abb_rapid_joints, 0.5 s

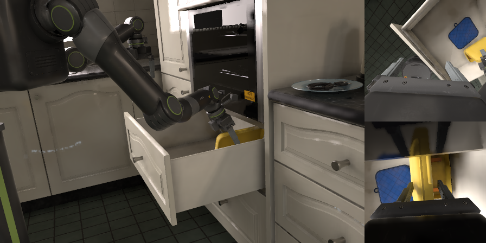R joints 17 28 72 10 -71 44, 559 -493 682, 31 -31 -90, -71 -70 0, 64. L joints 66 -22 54 -3 -116 32, 593 -91 936, 0 0 -100, 0 -100 0, 110. Torso joints 675. Camera -586 -838 1109, 87 42 -27, 41 -91 -9
T_ROB_R: MoveAbsJ [16.8,28.3,72.2,9.7,-71.0,44.0], vmax, fine, tool0;
T_ROB_R: g_MoveTo 63.6;
T_ROB_L: MoveAbsJ [65.6,-22.3,53.9,-2.6,-115.8,32.0], vmax, fine, tool0;
T_ROB_L: g_MoveTo 110.0;
Set_torso [674.9];

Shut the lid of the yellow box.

T_ROB_R: MoveAbsJ [16.6,28.7,72.3,10.2,-71.0,43.8], vmax, fine, tool0;
T_ROB_R: g_MoveTo 110.0;
